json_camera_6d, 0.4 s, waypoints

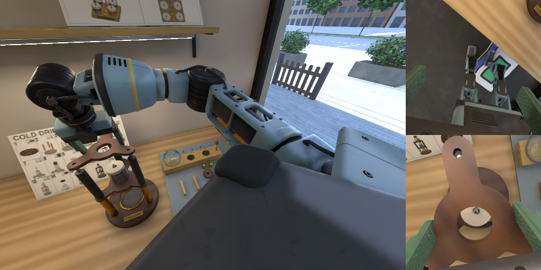R -307 35 448, -9 62 78, 92 -25 31, 91. L -323 146 84, 0 79 62, 64 -47 60, 110. Base. Head -50 38. Camera 635, 0 -79 -62
{"right": {"position": [-0.307, 0.035, 0.448], "rotation": [-0.388, -0.747, 0.540, 0.917, -0.253, 0.309], "gripper": 0.091}, "left": {"position": [-0.323, 0.146, 0.084], "rotation": [-0.767, -0.394, 0.507, 0.642, -0.472, 0.604], "gripper": 0.110}, "base": [0.000, 0.000, 0.000], "head": [-0.874, 0.663]}

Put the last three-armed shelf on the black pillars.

{"right": {"position": [-0.307, 0.042, 0.454], "rotation": [-0.388, -0.747, 0.539, 0.917, -0.253, 0.310], "gripper": 0.082}, "left": {"position": [-0.324, 0.146, 0.084], "rotation": [-0.767, -0.394, 0.507, 0.642, -0.473, 0.604], "gripper": 0.110}, "base": [0.000, 0.000, 0.000], "head": [-0.874, 0.661]}
